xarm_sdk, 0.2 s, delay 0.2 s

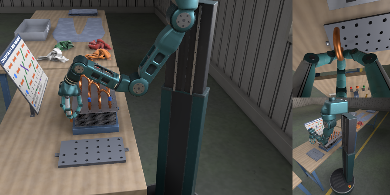R 341 -395 162, 21 13 -97, 10 98 15, 7, tips 0 -12 152, 10 6 152, -10 5 152. Base. Camera 1291 360 869, -82 -34 -46, -40 92 3
arm.set_servo_cartesian([340.8, -394.9, 162.5, 171.3, 11.0, 172.4])
arm.set_gripper_position(40)
arm.move_thumb(0.0, -12.2, 151.8)
arm.move_index(10.5, 6.1, 151.6)
arm.move_middle(-9.5, 5.5, 151.7)
base.move(0.0, 0.0, 0.0)

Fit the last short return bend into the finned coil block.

arm.set_servo_cartesian([260.0, -420.9, 193.0, 171.1, 10.7, 172.5])
arm.set_gripper_position(0)
arm.move_thumb(0.0, -2.9, 147.2)
arm.move_index(-1.9, -1.6, 144.3)
arm.move_middle(2.7, -2.1, 144.4)
